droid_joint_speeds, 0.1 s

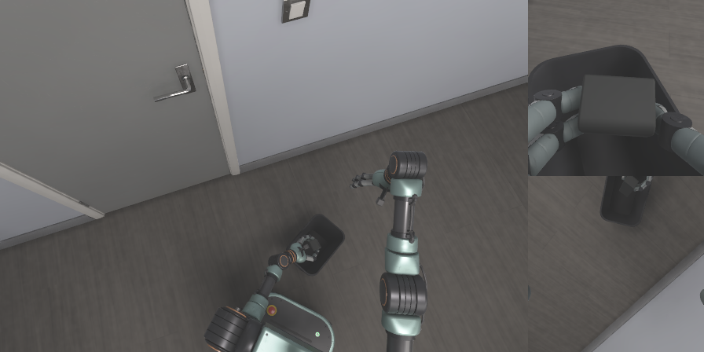R joints 106 -23 11 7 -115 -65, 622 6 956, 0 0 -100, 0 100 0, 126, tips 0 -75 146, 12 74 147, -12 74 147. L joints -8 -7 75 53 -32 12, 493 70 372, 66 -49 -57, -60 -80 -1, 40, tips 0 29 144, 12 -28 146, -12 -28 146. Torso joints 425. Camera 201 199 1943, 30 14 -94, 44 -90 1

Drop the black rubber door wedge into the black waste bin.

[0.00, 0.00, 0.00, 0.00, 0.00, 0.00, 0.00, 0.000, 0.000, 0.000, 0.000, 0.000, 0.000, 0.000, 0.000, 0.000, 0.20, 0.04, -0.54, 0.52, 0.20, -0.55, 0.80, 0.000, 0.000, 0.000, 0.000, 0.000, 0.000, 0.000, 0.000, 0.000, 0.000]
